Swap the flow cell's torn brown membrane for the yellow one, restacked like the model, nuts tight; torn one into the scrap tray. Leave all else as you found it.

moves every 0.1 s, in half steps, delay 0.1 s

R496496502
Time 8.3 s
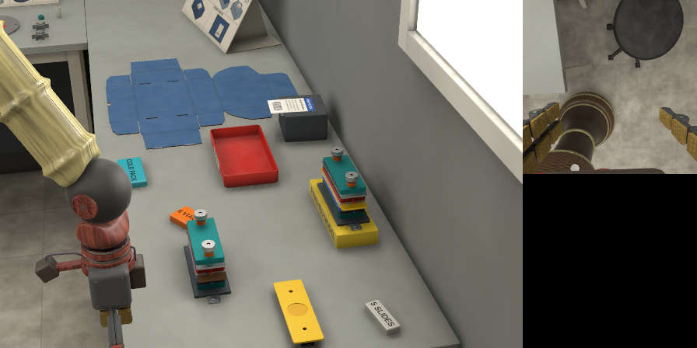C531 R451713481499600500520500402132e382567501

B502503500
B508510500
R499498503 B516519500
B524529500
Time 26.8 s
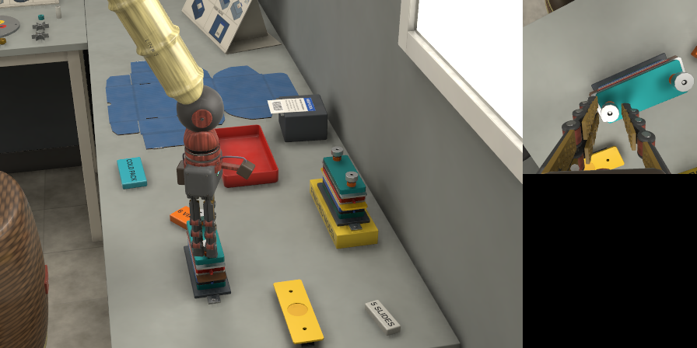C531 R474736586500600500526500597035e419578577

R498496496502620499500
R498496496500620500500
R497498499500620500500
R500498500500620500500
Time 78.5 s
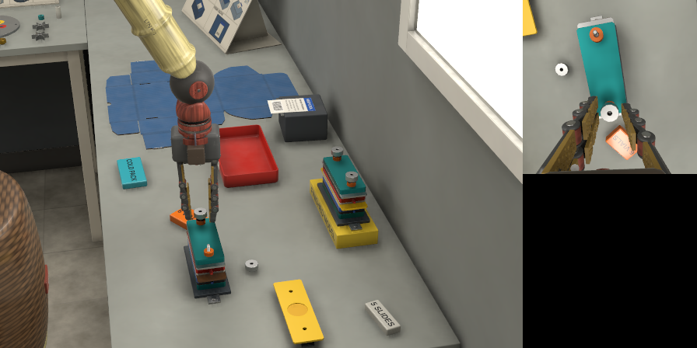C531 R469736613500600499400500502035e415579591

R499496498502618499500
R497496499501612502500
R497496499500574500500
R499498498500524500500
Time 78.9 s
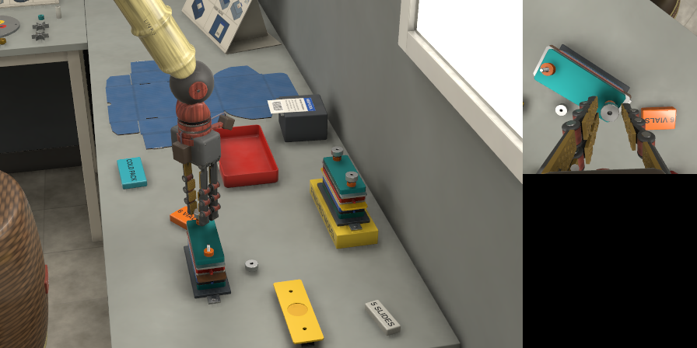C531 R469736613500600500433500574035e415579591

R498498496500460500500
R498496496500410500500
R498496496500384500500
R498494496500380500500
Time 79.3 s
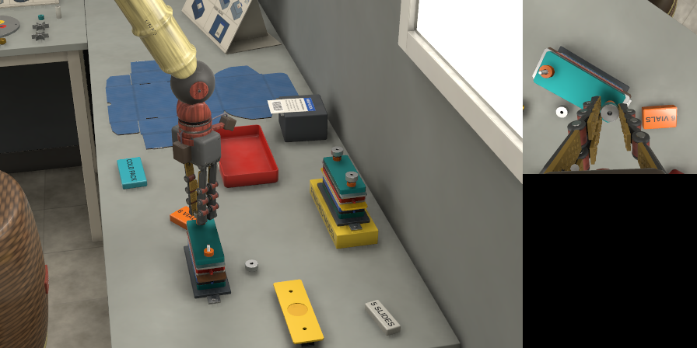C531 R469736613500600500422500562025e415579591

R498494496500380500494
R499494498499380498500
R499494498499380498500
R499494498500380500500
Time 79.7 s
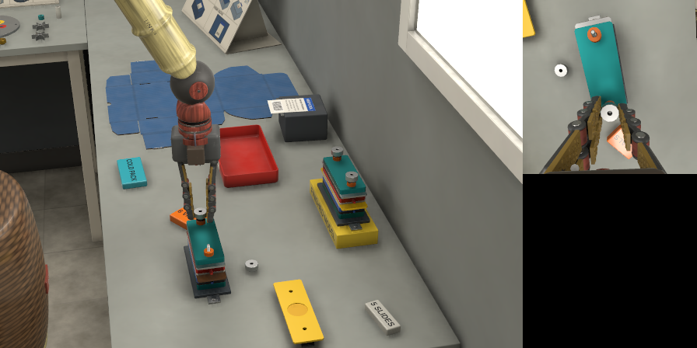C531 R469736613500600500401500484025e415578591

R499494498500380500500
R499494498499380498500
R499494498499380498500
R499494498499380498500
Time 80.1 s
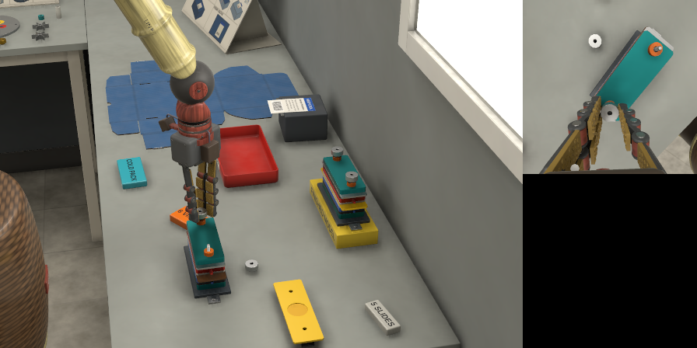C531 R469736613500600500446500416025e415578591

R499492498500380500500
R499492498500380500500
R499492498499380498500
R499492498499380498500
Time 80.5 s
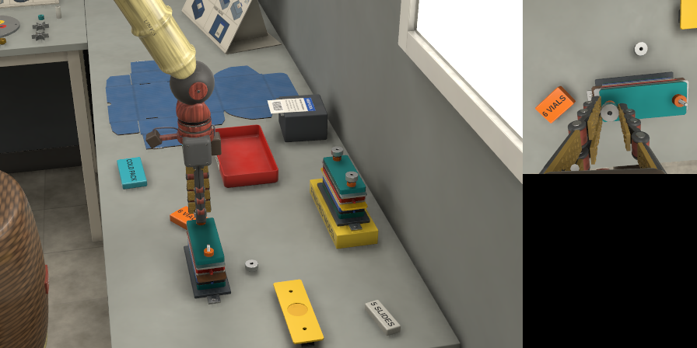C531 R469736613500600500525500403025e415578591

R499492498499380498500
R499492498497380499500
R499492498497380499500
R497496499499380498500
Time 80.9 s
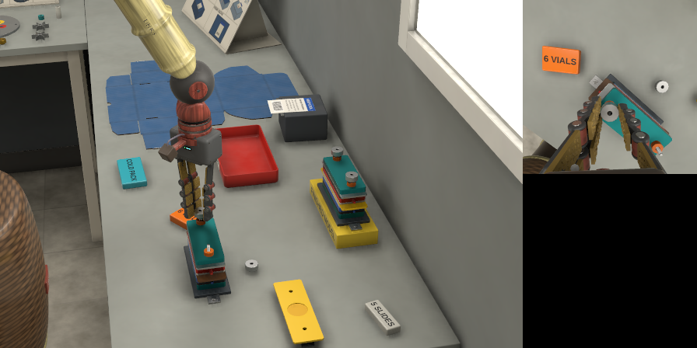C531 R469735613500600500589500454025e415578591

R496498497500380500500
R498496496500380500500
R498496496498380501500
R497496499500380500500
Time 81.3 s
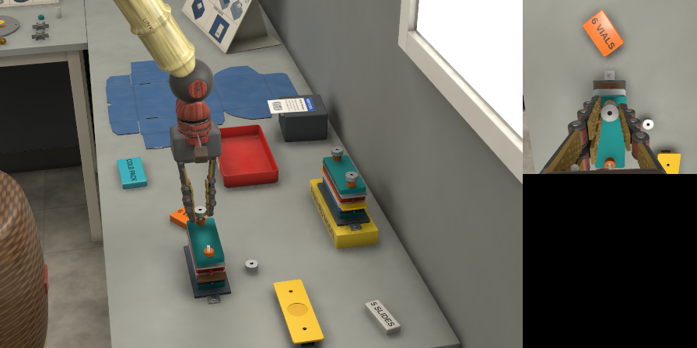C531 R469735613500600500594500535025e415578591

R497498499500380500500
R498496496500380500500
R498496496499380498500
R499496498499388498500
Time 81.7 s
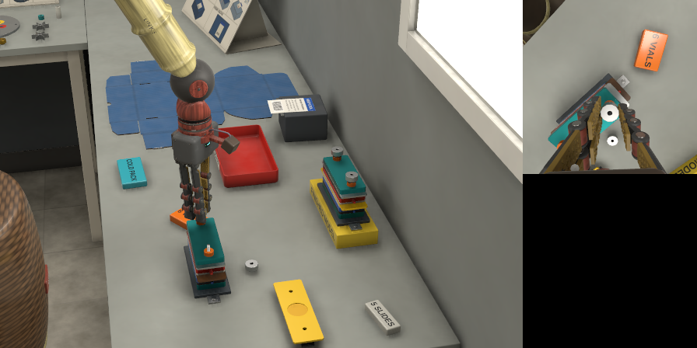C531 R469735613499600500537500593025e415578591

R497496499500426500500
hold
hold
hold
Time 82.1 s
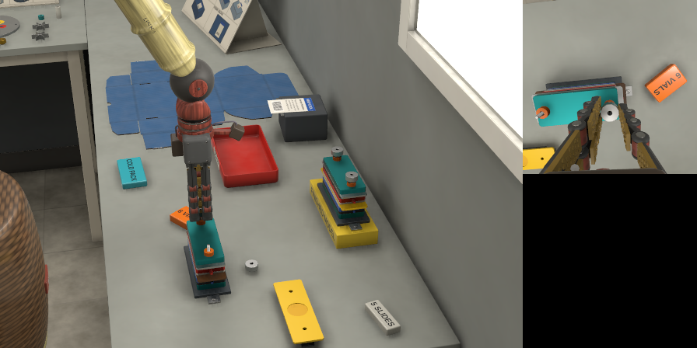C531 R469735613500600500484500599025e415578591

R498484496
R499470498500502500500
R511458504500512500500
R526458512500524500500
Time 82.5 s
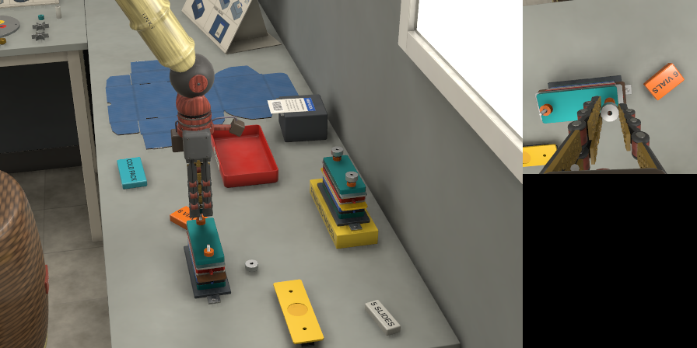C531 R469732613500600500486500599025e413576590

R554468526500534500500
R572486537500538500500
R576520540500538500500
R564548534502538499500
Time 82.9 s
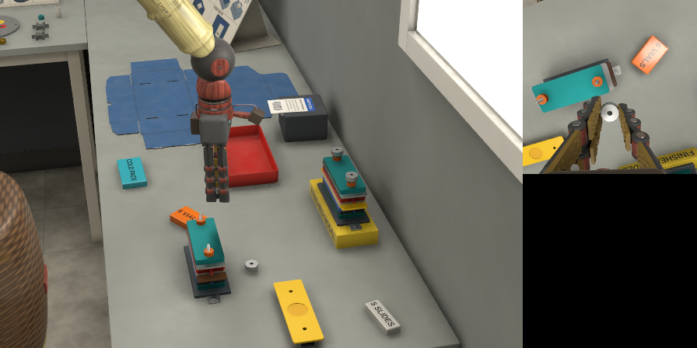C531 R480727619499600500509501600025e416577592

R541580521502538499500
R525596511501538497500
R508600503501536497500
R500590500501532497500
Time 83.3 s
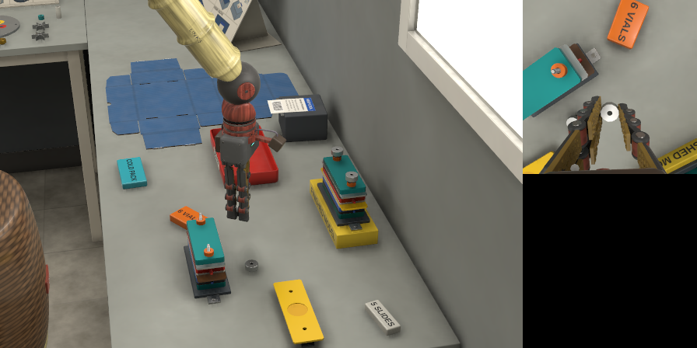C531 R489744623499600499535501594025e428590598

R497568499501520497500
R496548497501508497500
R496528497
R496516497502500499519
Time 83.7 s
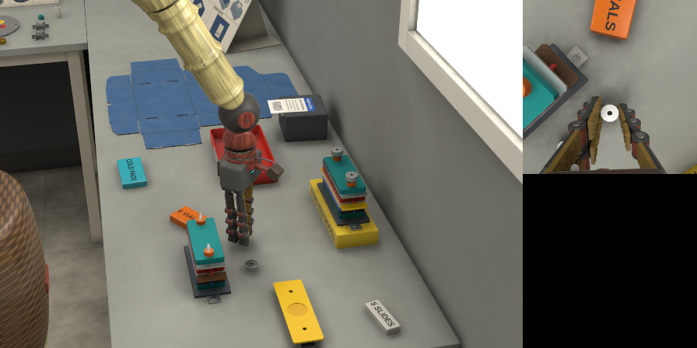C531 R489758623500600500546500589025e434600600

R499504498
hold
hold
hold
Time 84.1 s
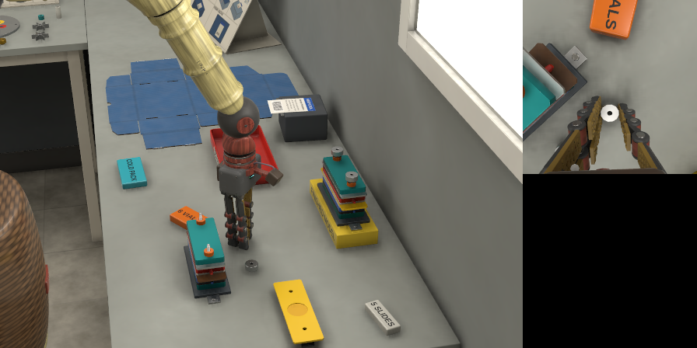C531 R489759623500600500546500589027e435602601

hold
hold
hold
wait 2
R499484498
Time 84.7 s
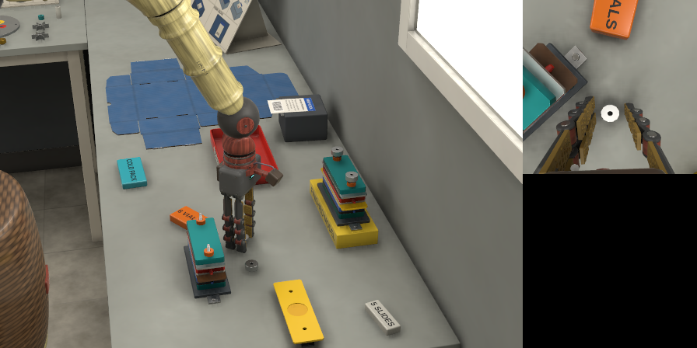C531 R489759623500600500546500589044e435602601

R499468498
R499446498500504500500
R496434497500508500500
R496428495500520500500
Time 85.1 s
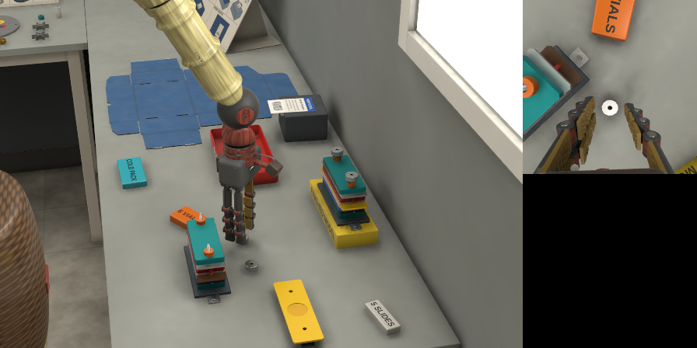C531 R489753623500600500547500588044e433598600

R495430494500530500524
R493432490500536500500
R490434483500538500500
R484436474501538502500
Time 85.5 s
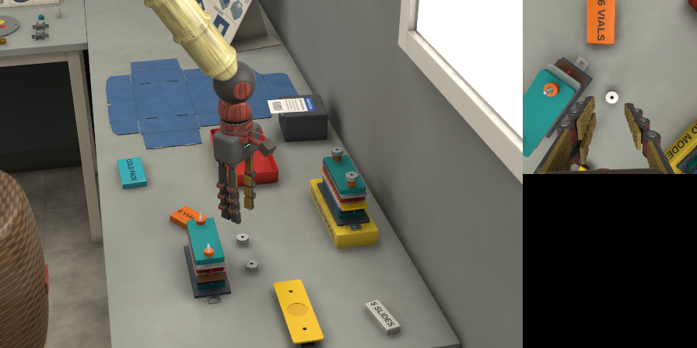C531 R488739622501600500564499576045e427589597

R477442469501538502500
R471454461501538502500
R465468453498538501500
R461484445498538501500
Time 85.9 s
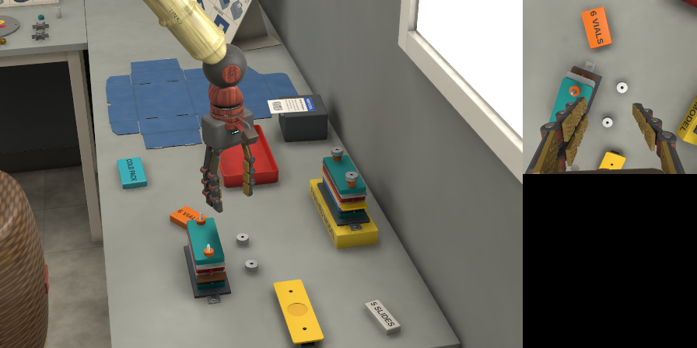C531 R483729616500600501583499556068e420580592

R460494443500538500500
R460502443501538502500
R460508448501536502500
R466522456498528501500
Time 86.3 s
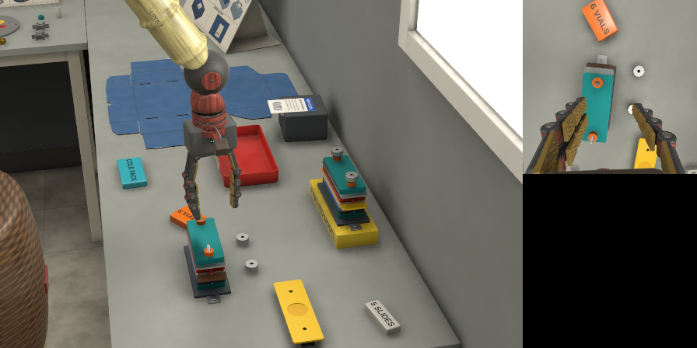C531 R476728605500600501595500532068e415576586

R475536465498518501500
R486554480500508500500
R496568491
R499566498
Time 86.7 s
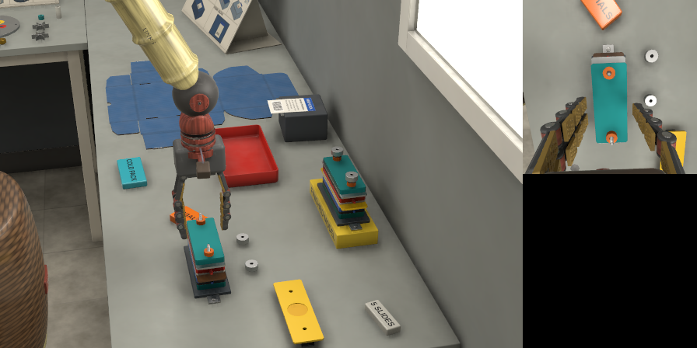C531 R471737599500600501598500521068e416578584

R499554498
R497534499
R496518497
R497506499
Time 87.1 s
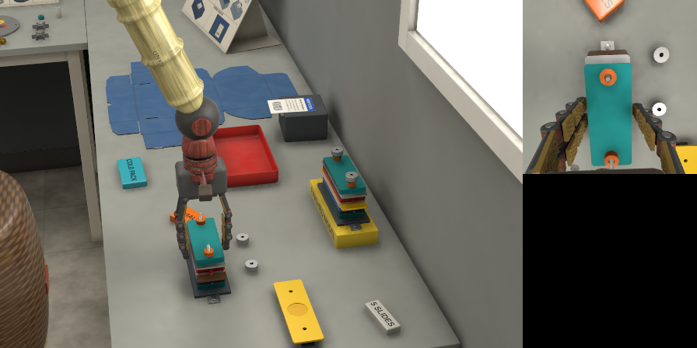C531 R472748599500600500598500521068e423585586

hold
R499498498
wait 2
R498498496500500500462
R498498496500502500500
hold
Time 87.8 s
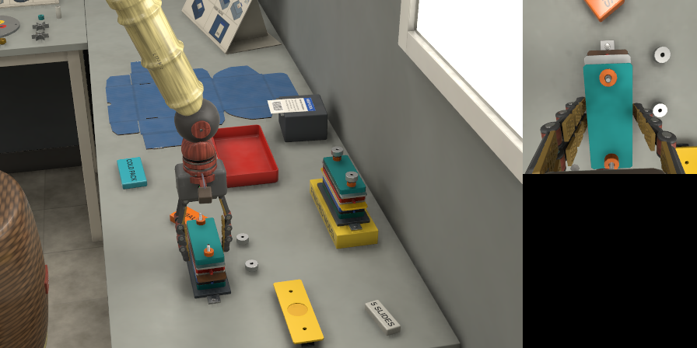C531 R472749599500600500598500522068e424586586

hold
hold
hold
hold
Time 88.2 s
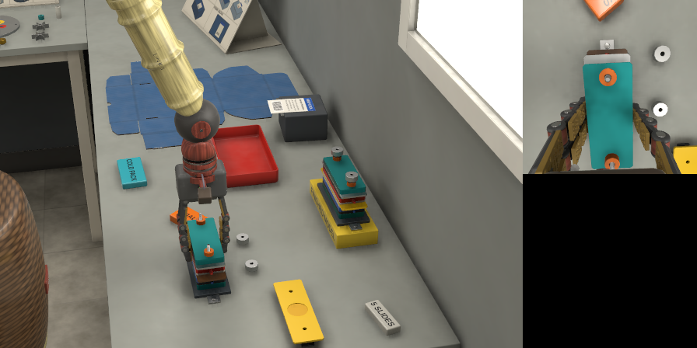C531 R472749599500600500598500521056e424586586

hold
hold
R499488498
R499476498
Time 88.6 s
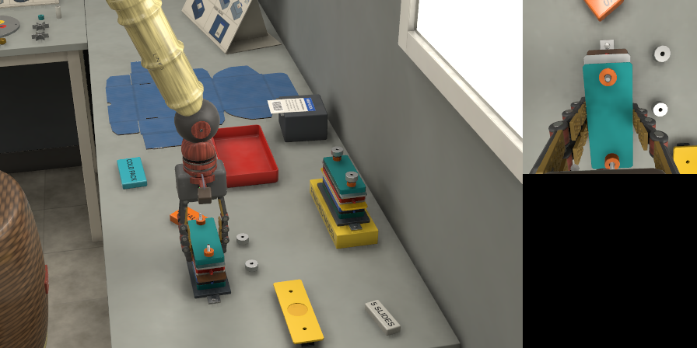C531 R472749599500600500598500521055e424586586

R499456498
R499438498
R499424498
R499422498
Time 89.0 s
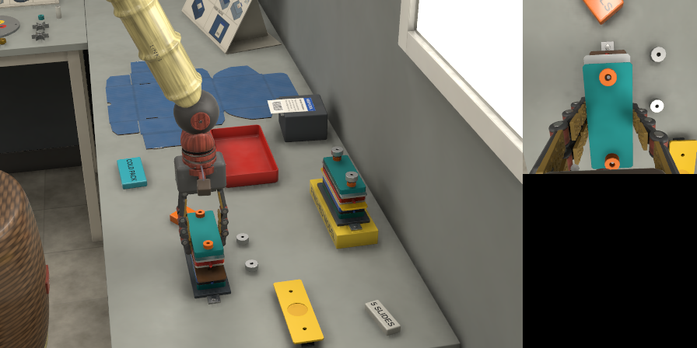C531 R471743599500600500598500521055e420582585

R498430496
R494440496
R480452494
R457462489
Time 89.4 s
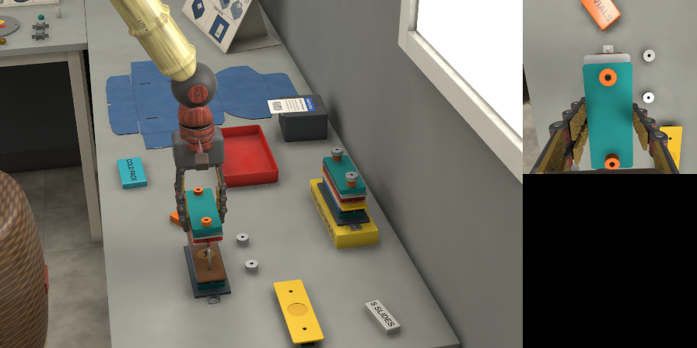C531 R471730599500600500598500521055e412574583

R432476483
R417486479
R416506480
R431524484
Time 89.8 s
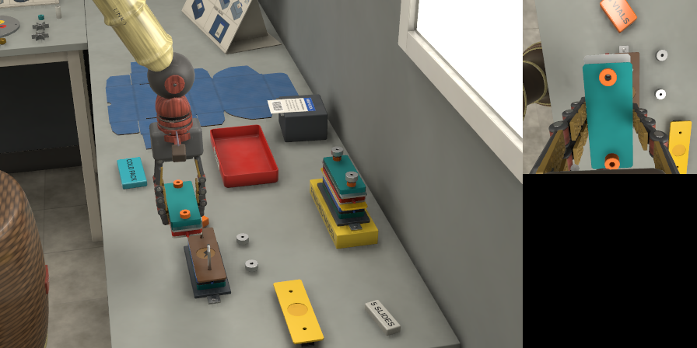C531 R459725597500600500598500521055e402569581

R448554487
R464576490
R479594492
R489596496
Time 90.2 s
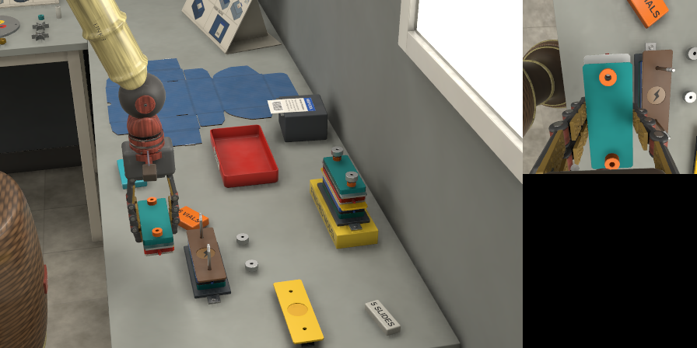C531 R448736594500600500598500521055e405572582

R494582496
R496562497
R498538496
R496522497
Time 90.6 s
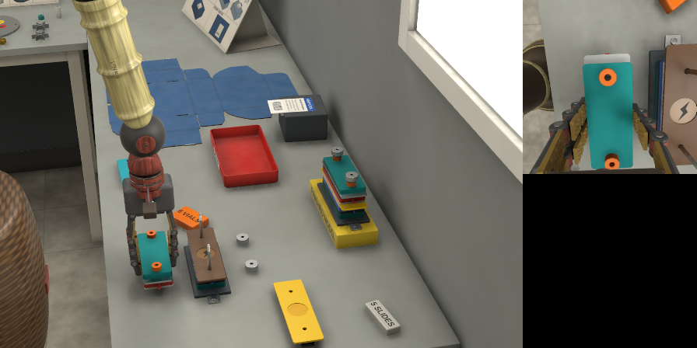C531 R447754594500600500598500521055e417585585

R499510498
R500510500500500500513
hold
hold
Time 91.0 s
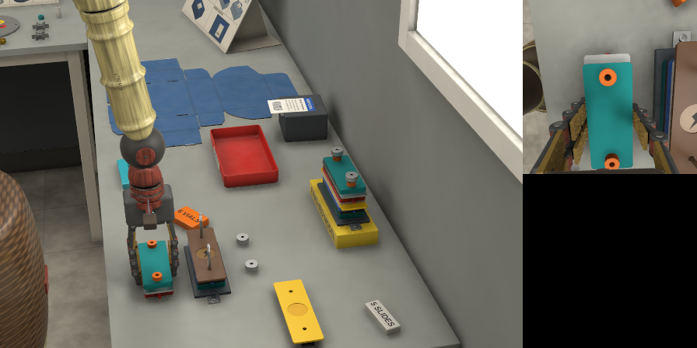C531 R447759594500600500598500521055e421589586

hold
hold
hold
hold
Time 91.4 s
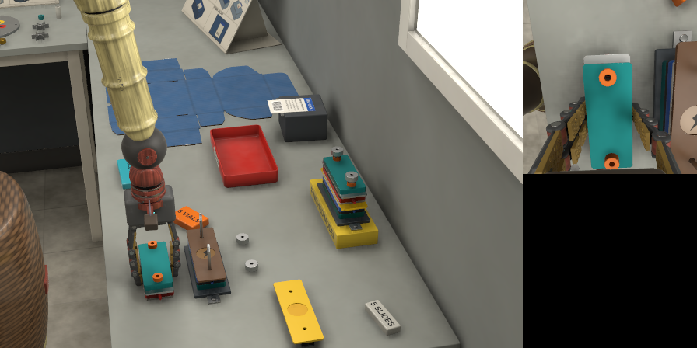C531 R447759594500600500598500521063e421589586

R498498496
hold
hold
hold
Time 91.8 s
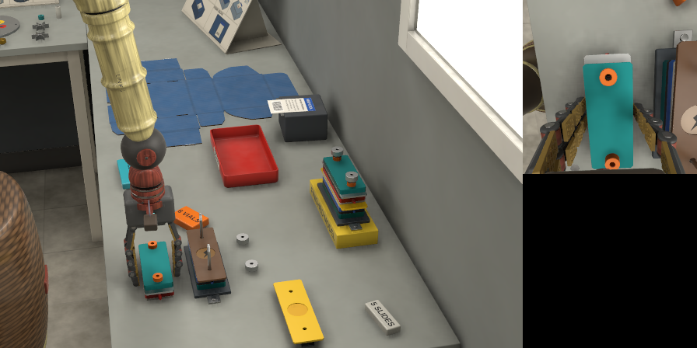C531 R447760594500600500598500521068e421589586

R497484499
R497468499
R499444498
R503430496
R519430502
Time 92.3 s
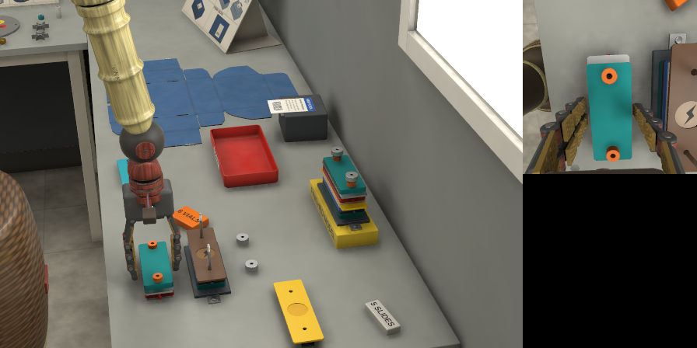C531 R447754594500600500598500521068e417585585

R539442508
R571464515
R593482519
R593500519
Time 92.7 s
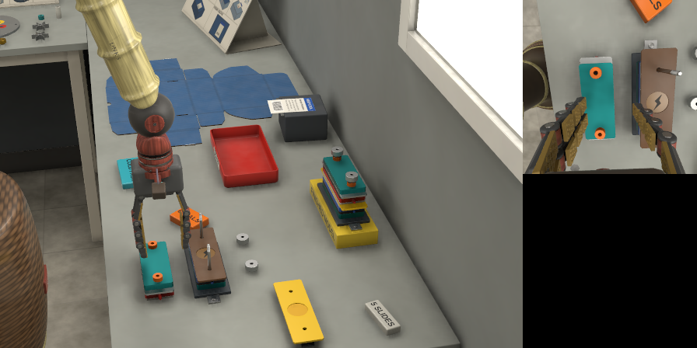C531 R457743596500600500598500521068e415579584

R577510515
R548520508
R524526504
R506524499
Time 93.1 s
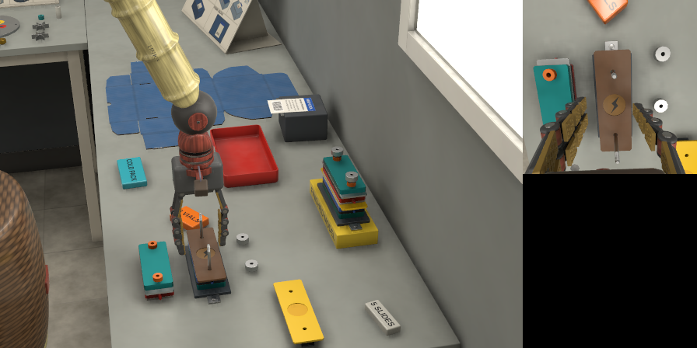C531 R471745599499600500598501521068e421584585

R499516498501500497483
R499506498
hold
R499498498
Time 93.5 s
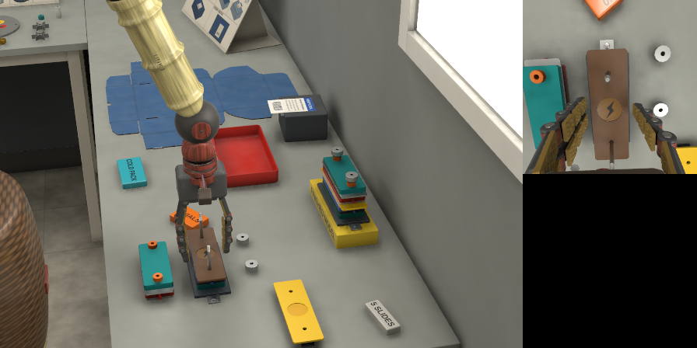C531 R472749599500600500598500521066e424587586

R499498498
hold
hold
hold
